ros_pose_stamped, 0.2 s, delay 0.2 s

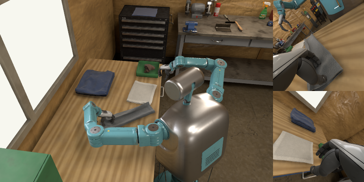R 547 -238 1014, 9 2 -100, 98 15 9, 39, tips 15 20 124, 21 74 125, 4 74 125. L 521 292 840, 0 0 -100, 10 99 0, 39, tips 15 -20 124, 21 -74 125, 4 -74 125. Base. Camera -405 724 1979, 62 -46 -64, -59 -81 1
right_pose: {position: {x: 0.5470, y: -0.2383, z: 1.0136}, orientation: {x: 0.651, y: 0.758, z: 0.036, w: 0.028}}
right_gripper: {position: 0.0392}
right_thumb: {thumb_x: 0.0148, thumb_y: 0.0197, thumb_z: 0.1242}
right_index: {index_x: 0.0209, index_y: 0.0737, index_z: 0.1250}
right_middle: {middle_x: 0.0042, middle_y: 0.0741, middle_z: 0.1251}
left_pose: {position: {x: 0.5209, y: 0.2922, z: 0.8402}, orientation: {x: 0.052, y: 0.999, z: -0.001, w: 0.002}}
left_gripper: {position: 0.0393}
left_thumb: {thumb_x: 0.0146, thumb_y: -0.0197, thumb_z: 0.1243}
left_index: {index_x: 0.0210, index_y: -0.0739, index_z: 0.1250}
left_middle: {middle_x: 0.0040, middle_y: -0.0742, middle_z: 0.1251}
base: {forward: 0.0000, left: 0.0000, turn_left: 0.000}

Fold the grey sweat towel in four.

right_pose: {position: {x: 0.5473, y: -0.2382, z: 1.0135}, orientation: {x: 0.651, y: 0.758, z: 0.036, w: 0.028}}
right_gripper: {position: 0.0390}
right_thumb: {thumb_x: 0.0149, thumb_y: 0.0201, thumb_z: 0.1242}
right_index: {index_x: 0.0209, index_y: 0.0733, index_z: 0.1249}
right_middle: {middle_x: 0.0043, middle_y: 0.0737, middle_z: 0.1250}
left_pose: {position: {x: 0.5208, y: 0.2930, z: 0.8358}, orientation: {x: 0.052, y: 0.999, z: -0.001, w: 0.002}}
left_gripper: {position: 0.0142}
left_thumb: {thumb_x: 0.0168, thumb_y: -0.0398, thumb_z: 0.1202}
left_index: {index_x: 0.0210, index_y: -0.0617, index_z: 0.1230}
left_middle: {middle_x: 0.0041, middle_y: -0.0671, middle_z: 0.1240}
